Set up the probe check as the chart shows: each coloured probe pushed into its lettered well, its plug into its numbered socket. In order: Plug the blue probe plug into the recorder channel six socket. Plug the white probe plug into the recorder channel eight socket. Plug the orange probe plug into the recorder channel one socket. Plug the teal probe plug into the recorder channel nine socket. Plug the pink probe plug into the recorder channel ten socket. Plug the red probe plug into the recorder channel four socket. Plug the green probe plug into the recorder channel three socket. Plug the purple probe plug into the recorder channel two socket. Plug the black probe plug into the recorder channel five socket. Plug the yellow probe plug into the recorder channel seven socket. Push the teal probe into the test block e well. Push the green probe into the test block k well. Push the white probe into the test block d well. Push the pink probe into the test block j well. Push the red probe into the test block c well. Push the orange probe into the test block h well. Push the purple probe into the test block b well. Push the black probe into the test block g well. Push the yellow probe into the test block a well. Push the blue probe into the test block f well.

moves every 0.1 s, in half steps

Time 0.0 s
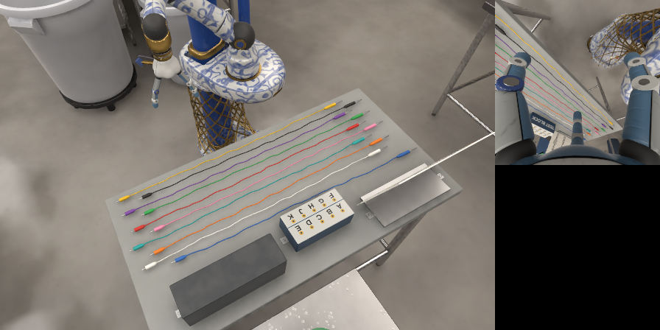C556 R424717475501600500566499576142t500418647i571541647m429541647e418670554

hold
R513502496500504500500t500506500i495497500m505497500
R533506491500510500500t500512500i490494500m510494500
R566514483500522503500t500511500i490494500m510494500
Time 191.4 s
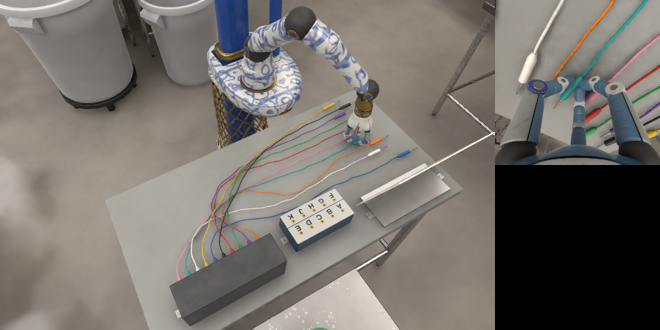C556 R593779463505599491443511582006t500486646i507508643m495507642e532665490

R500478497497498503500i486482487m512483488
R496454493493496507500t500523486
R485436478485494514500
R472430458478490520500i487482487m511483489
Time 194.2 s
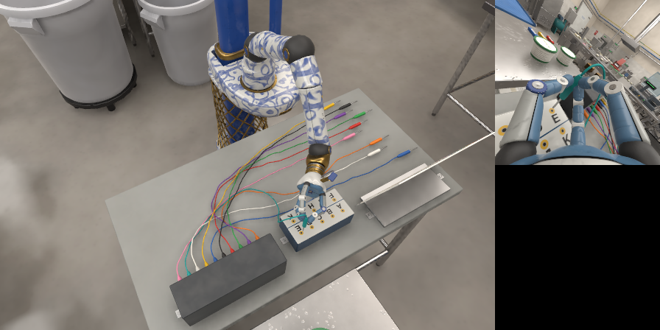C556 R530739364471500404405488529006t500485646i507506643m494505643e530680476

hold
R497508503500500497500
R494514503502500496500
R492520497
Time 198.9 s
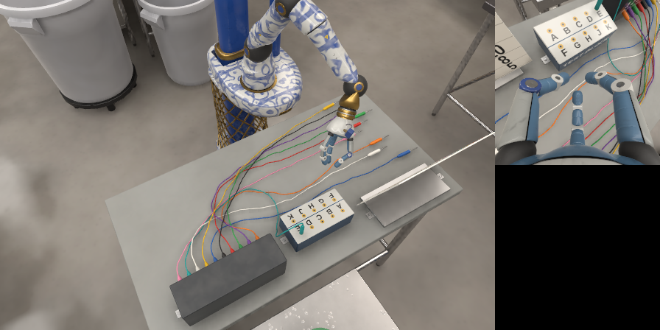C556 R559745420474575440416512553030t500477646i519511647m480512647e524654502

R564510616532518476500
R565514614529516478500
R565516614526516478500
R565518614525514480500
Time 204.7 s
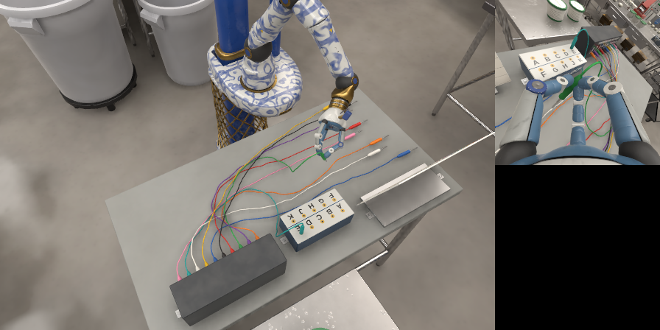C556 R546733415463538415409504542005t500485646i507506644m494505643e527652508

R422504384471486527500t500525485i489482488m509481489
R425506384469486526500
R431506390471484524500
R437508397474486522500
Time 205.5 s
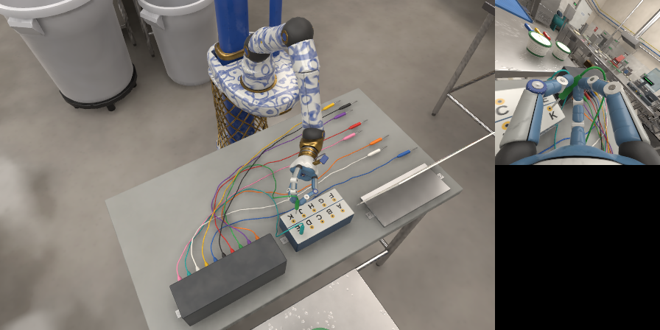C556 R524737376470502405405489530005t500485646i507506644m494505643e529670483

R494524481
hold
R500502500
R500502500
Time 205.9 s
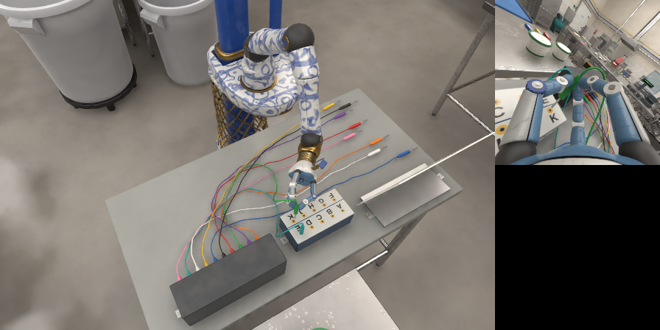C556 R524739375471500404405488529005t500484646i507505644m494505643e530673481

hold
hold
hold
R500506500500500503500
R499514499
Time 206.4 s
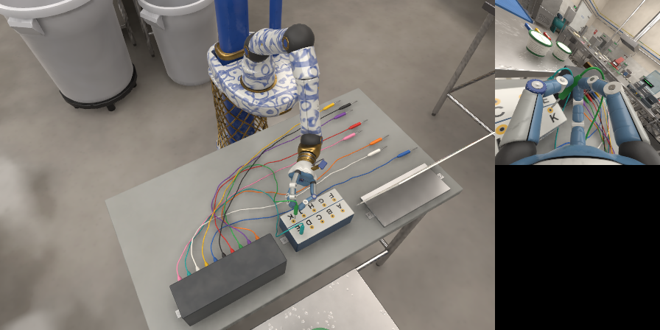C556 R524739375471500404405488529005t500484646i507505644m494505644e530674480

R495520494501500501500
R492520491
R495516494
R500512500
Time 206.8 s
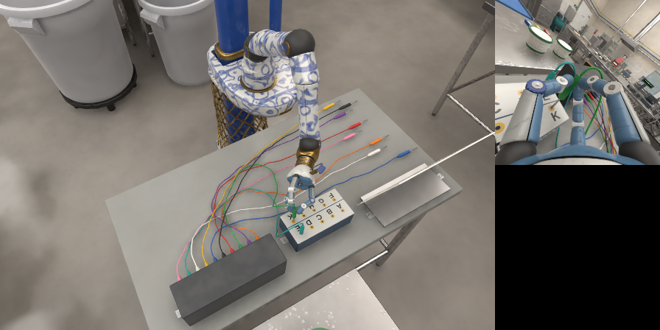C556 R523743373470501404405487529006t500484646i507506644m494505643e530677478

hold
hold
Rt500526483
hold
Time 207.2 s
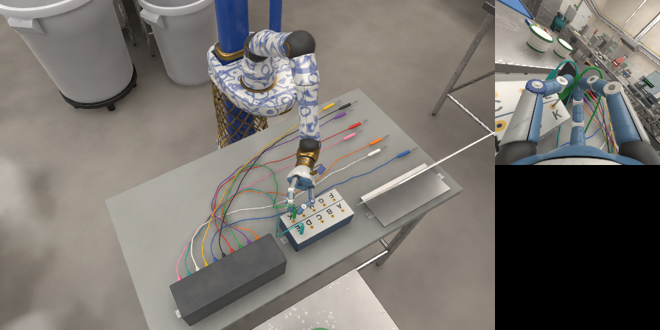C556 R523744373471501404405487529005t500484646i507506644m494505644e531677478

R500500500t500533476i487479486m511480487
R500508500503500500500t500536473i484477482m514478483
R500518503507500499500t500534475i483477481m515477483
R500520503516500496500t500532477i483476481m515477482
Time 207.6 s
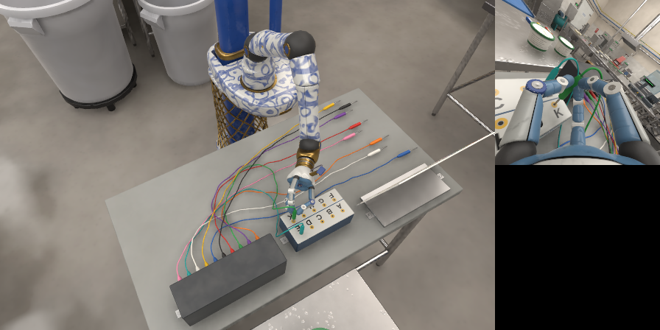C556 R523746373471502404405487529005t500485645i506506644m494505644e531677478

R499518501524500494500
R499516499529500493500
R500516500527500491500
R500524500519500494500i484476481m513476482
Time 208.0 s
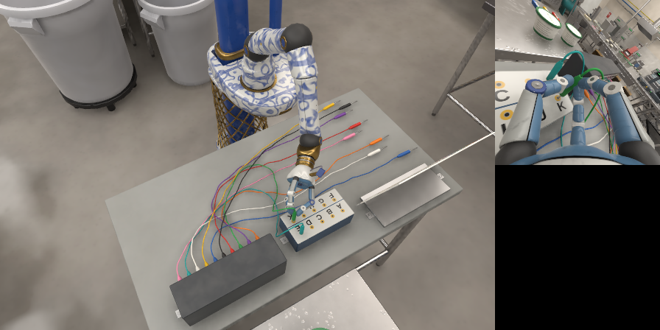C556 R523748374471519406405487527005t500485645i507506644m495505644e528672480

R500530500
R500536500t500529482i472482473m526482473
R500528500t500523487i478486481m521486481
R499516501504500499500t500508497i492494495m508495495
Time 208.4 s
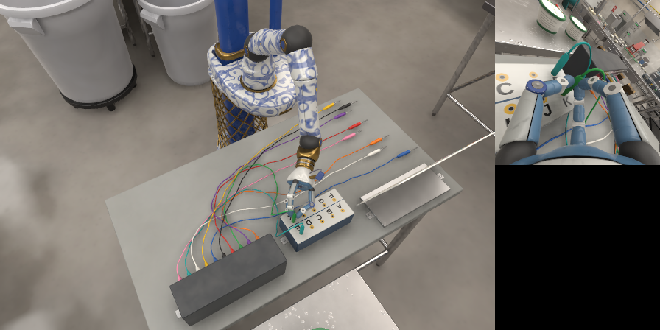C556 R523752374472522407404487526005t500486645i506507643m495506644e528674479

R497508500506500500500t500499500i501499500m499499500
R496504498506500500500t500498500i501499500m498499500
R497498497t500498499i501499499m497500500
R497492497503500500500t500498500i501500500m497501500
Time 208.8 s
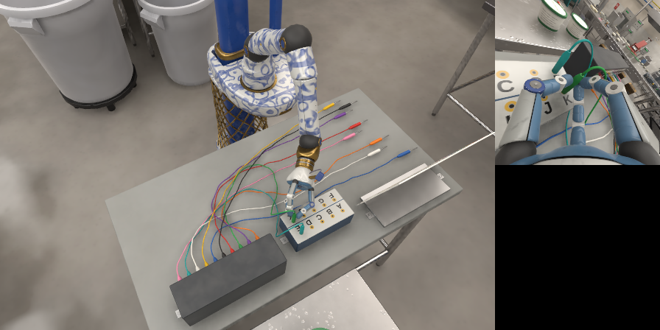C556 R523753374472525407404487526009t500483645i508508644m494506644e528673480

R497490497t500495500i506502501m494504501
R497492500t500494501i510503502m491504502
R497496500t500493501i509503502m491504502
R500498500t500497501m493502502
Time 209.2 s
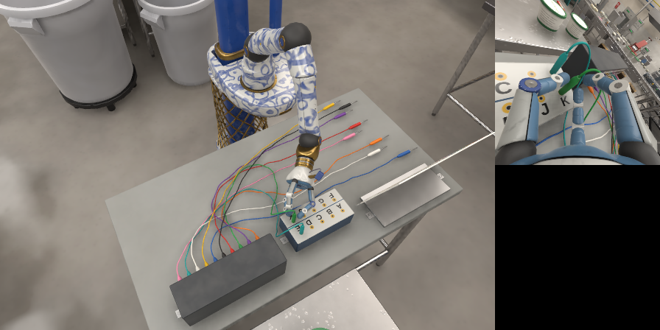C556 R523751374472525408404487526024t500477646i516510645m486510645e527672480

Rt500501501
hold
Ri501500501m498500500
R500496503
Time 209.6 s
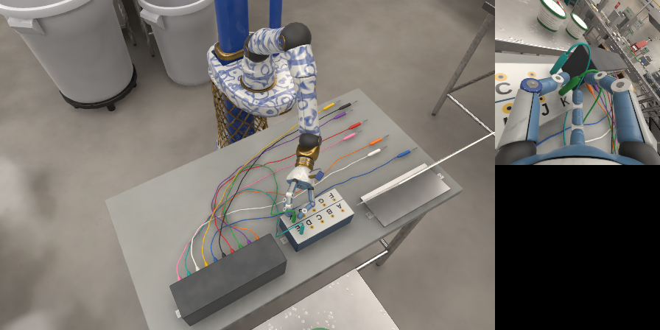C556 R523751374472525408404487526028t500477647i519511646m482510646e527672480

R506480519503502497500e491478517
R515464540507504493500
R535458561515510486500
R555462571522514480500t500499500i501500500m499501501
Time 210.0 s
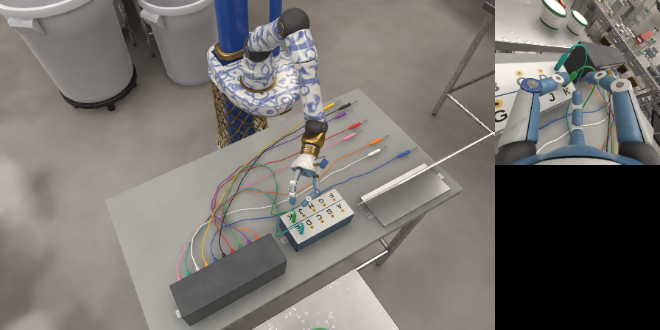C556 R528745383470534411405492529028t500478647i519511647m481511646e526665487

R576478574529520473500
R586494573535524467500m499501500
R594502571538524465500
R595504573538524465500
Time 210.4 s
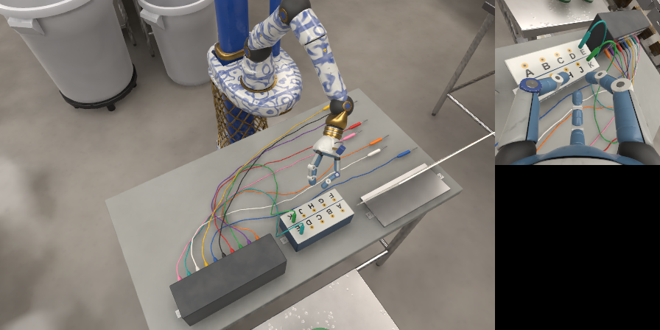C556 R545744399468561427410505543030t500477647i520511647m480511647e527658496

R595506573538524465500
R595510573539524466500
R596514572538522467500
R596516572535520467500
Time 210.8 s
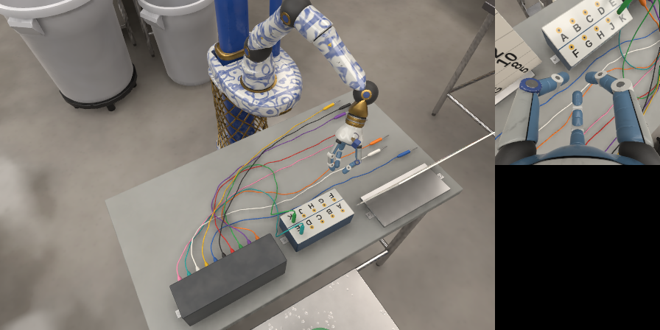C556 R566747414476583450420513559030t500477647i520511647m480512647e528659496

R598520573534520469500
R598524576532520470500
R600528576531518471500
R600530576529518473500
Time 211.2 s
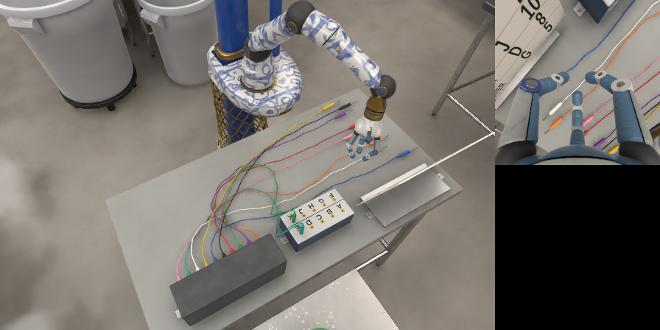C556 R587752430490595472432514572030t500477647i520511647m480512647e532663493

R598530573529518473500
R594530569528516474500
R571532556522512480500
R549534541515508486500
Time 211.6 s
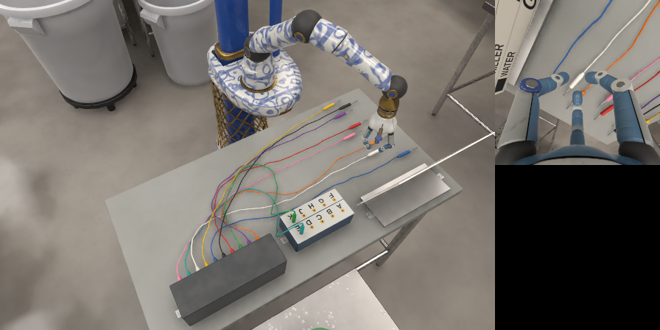C556 R604759444503599489442511580030t500477647i520511647m480512647e537668490

R533534530509504492500
R520532522
R509522513
hold
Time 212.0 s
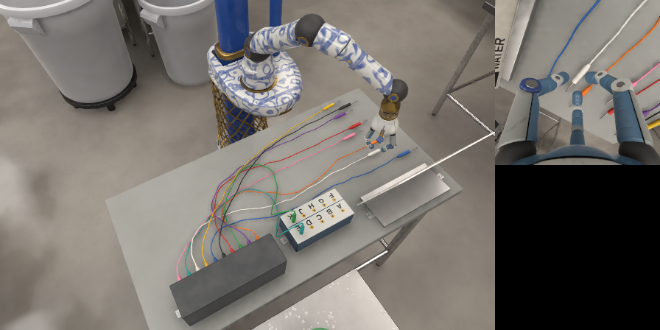C556 R608764447505599491443510581030t500477647i520511647m480512647e540671489

hold
hold
R493520504
R486540508
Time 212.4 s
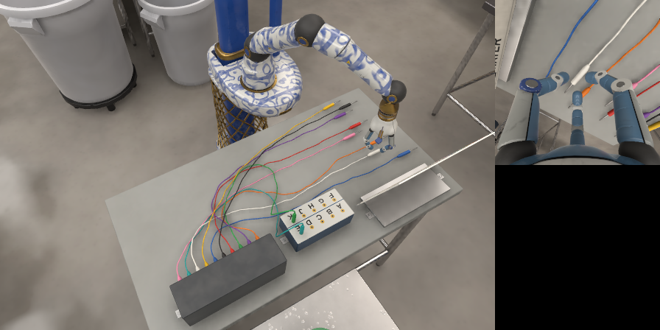C556 R608766448505599491443510581030t500477647i520511647m480512647e539671489

R483550511500502500500
R486546508
R491538505
R496530501t500502500i498500500m502499500
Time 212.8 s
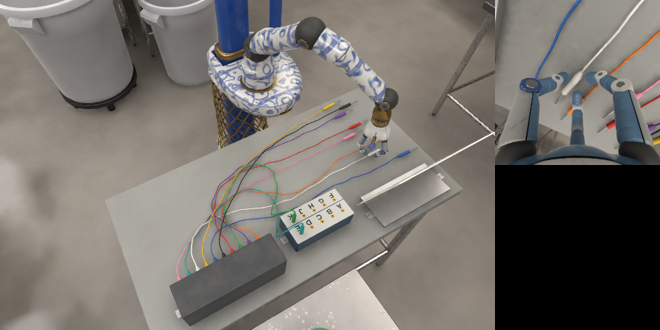C556 R605776449505599491443510582030t500477647i520511647m480512647e540673487

R499522501t500504498i495497498m504498498
R500514500t500503500i497499500m502499500
R500508500t500505500i496497500m504498500
R500508497i497498501m502499501
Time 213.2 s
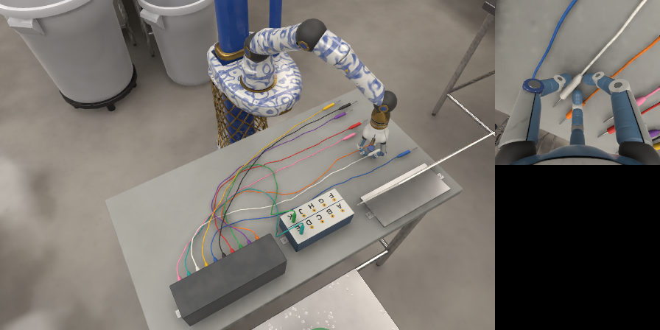C556 R605778449505599491443510582021t500481647i516509646m483510646e541674487

Rt500505500i497498501m503499501
Rt500505500i497498501m503498501
Rt500501500i501500501
Rm501499500
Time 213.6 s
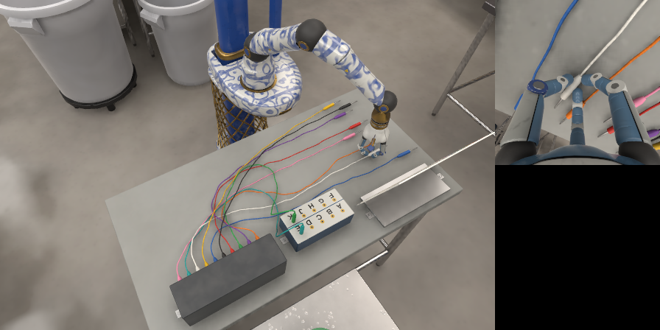C556 R605778449505599491443510582016t500484647i514508647m486508646e541674487

Rt500510495i489494494m509494495
Rt500519490i479488487m519489488
Rt500525485i472484479m525485481
Ri479484483m520485485
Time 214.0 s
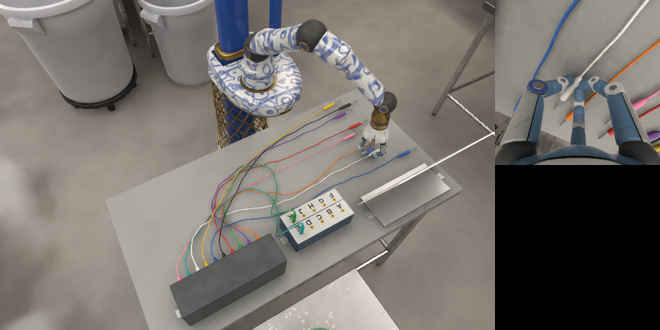C556 R605779449505599491443510582006t500486646i506507643m494507642e541674487

Ri482483485m514486488
Rt500523487
Ri483482485m513485488
R500500500
R499478499497498503500
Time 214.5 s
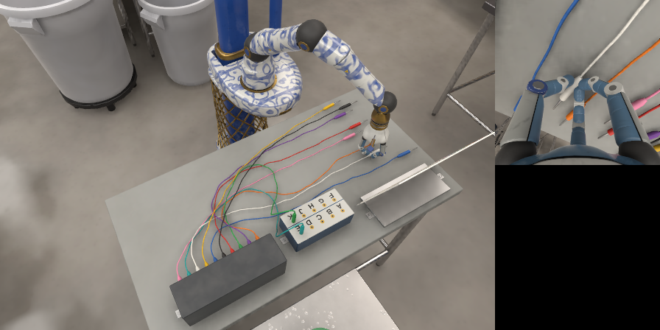C556 R605779449505599491443510582006t500485646i506507643m494507643e541674487

R495452494493496507500t500523486i484481485m513484488
R482430481484492515500
R466424463475488523500t500524486i485481486m512484489
R450420446466484531500
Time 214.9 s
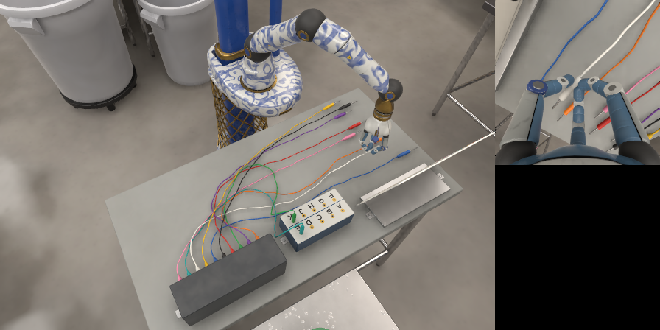C556 R601766445496598480438513577006t500485646i506507643m494506643e540669492

R435416432459484535500
R431416428458482537500t500524485i486481486
R429418427459482538500
R429426424457482539500i487480486m511484489
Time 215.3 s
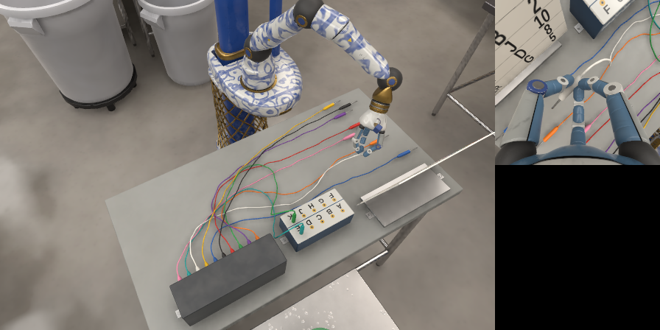C556 R584747427475582449424516563006t500485646i506507644m494506643e539662499

R429436424457482539500
R427444421456480538500t500525485i488480486m510484490
R422454416458482537500
R417466411459482535500
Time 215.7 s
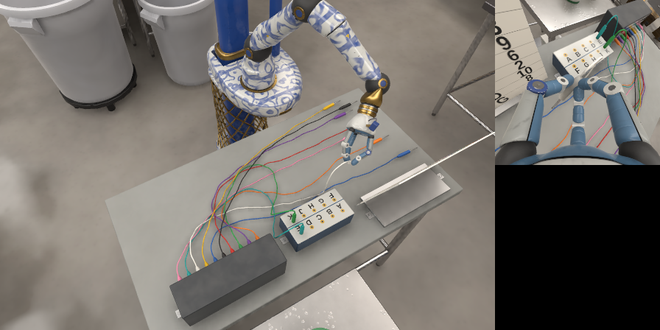C556 R568735410465555425413510548006t500485646i506506644m494506643e537659503

R413480403460482537500m509484491
R409492402460482537500i489479487e504520469
R409502402459482535500
R417508405462482533500t500525484m508483491
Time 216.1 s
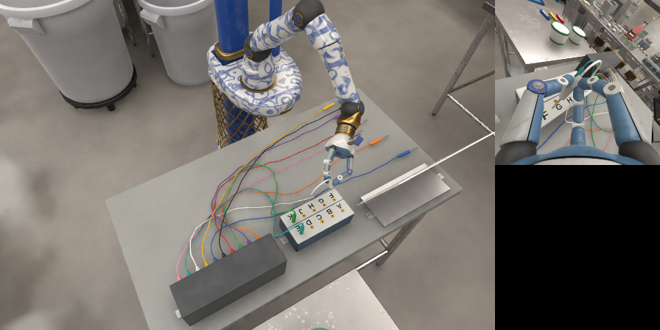C556 R549733389464523409407498536005t500485646i506506644m494506643e538663497

R431510411465482530500
R448514417474486522500
R460518425482492516500t500526484i490479487m506483491
R477524443488494511500
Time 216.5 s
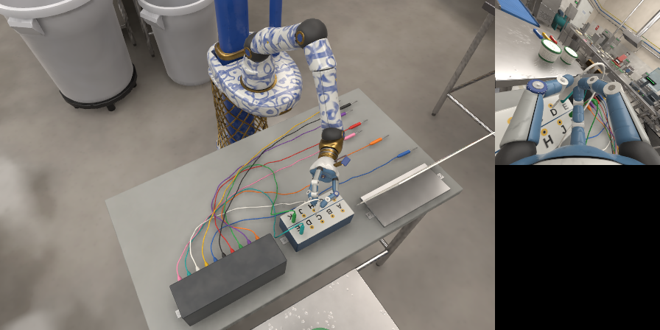C556 R540734374469504405405490531005t500485646i506506644m493506643e540674487

R486530464493496507500
R495522483
R497512494
Ri491480488m505483492
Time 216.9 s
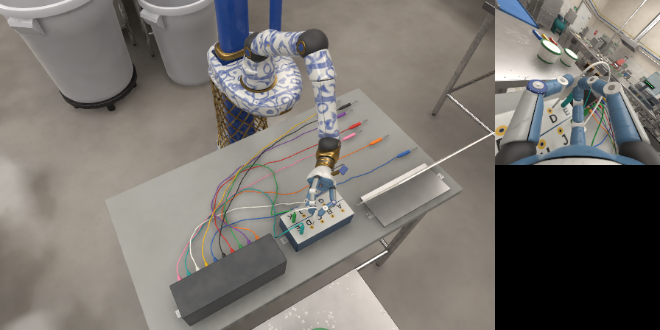C556 R538739369470500404405488529005t500485646i506505644m493505643e541680482

hold
hold
R500506500
R500514500503500500500
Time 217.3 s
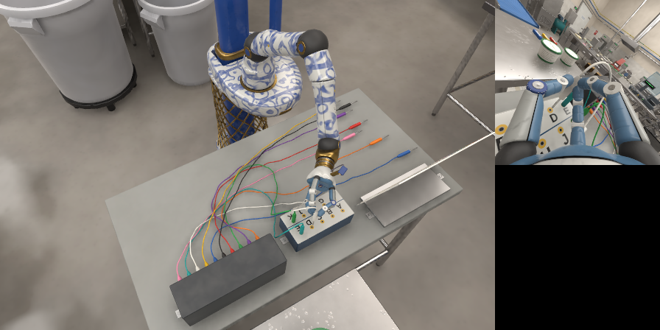C556 R538739369471500404405488529005t500485646i506505644m493505643e542680482

R496520496
R493522493
R495518494t500527483
R500512500
